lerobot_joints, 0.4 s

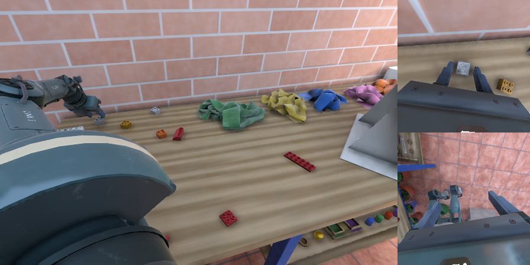R joints 131 68 -95 116 -60 112 -127, 330 -301 278, 0 0 -100, 0 -100 0, 110. L joints 76 104 -106 38 -48 42 -28, 156 907 45, 37 45 -82, 77 -64 0, 47. Torso joints 301. Base. Head 54 34. Camera 81 71 447, 49 67 -57, 81 -59 0
{"right_j1.pos": 131.3, "right_j2.pos": 68.2, "right_j3.pos": -95.2, "right_j4.pos": 116.0, "right_j5.pos": -60.3, "right_j6.pos": 112.4, "right_j7.pos": -126.9, "right_grip.pos": 100, "left_j1.pos": 75.7, "left_j2.pos": 103.9, "left_j3.pos": -105.8, "left_j4.pos": 38.4, "left_j5.pos": -47.7, "left_j6.pos": 42.1, "left_j7.pos": -28.0, "left_grip.pos": 43, "t1.pos": 300.7, "forward.pos": 0.0, "left.pos": 0.0, "turn_left.pos": 0.0, "pan.pos": 53.9, "tilt.pos": 34.4}

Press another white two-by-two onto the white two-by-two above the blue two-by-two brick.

{"right_j1.pos": 131.3, "right_j2.pos": 68.2, "right_j3.pos": -95.2, "right_j4.pos": 116.0, "right_j5.pos": -60.3, "right_j6.pos": 112.4, "right_j7.pos": -126.9, "right_grip.pos": 100, "left_j1.pos": 79.3, "left_j2.pos": 101.9, "left_j3.pos": -114.2, "left_j4.pos": 36.4, "left_j5.pos": -42.0, "left_j6.pos": 40.3, "left_j7.pos": -30.8, "left_grip.pos": 43, "t1.pos": 300.7, "forward.pos": 0.0, "left.pos": 0.0, "turn_left.pos": 0.0, "pan.pos": 53.8, "tilt.pos": 34.4}
